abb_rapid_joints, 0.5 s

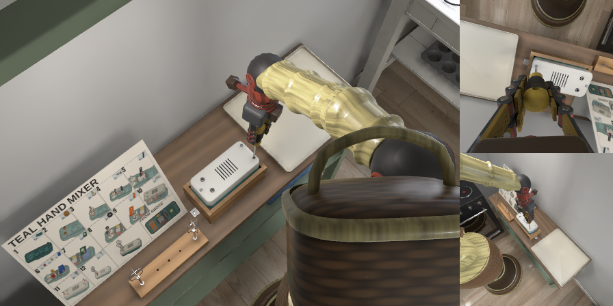R joints -11 -7 29 106 1 50 152, 482 92 300, 3 3 -100, -62 79 0, 30. Torso joints 315. Base. Camera -38 339 1439, 39 -13 -91, -33 -94 -1
MoveAbsJ [-10.7,-7.0,28.7,106.2,1.4,49.6,151.5], vmax, fine, tool0;
g_MoveTo 30.3;
Set_torso [315.2];
Set_base [0.0,0.0,0.0];

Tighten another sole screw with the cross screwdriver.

MoveAbsJ [-10.5,-7.0,27.8,105.4,2.0,52.2,121.0], vmax, fine, tool0;
g_MoveTo 21.2;
Set_base [-0.2,-0.1,0.0];
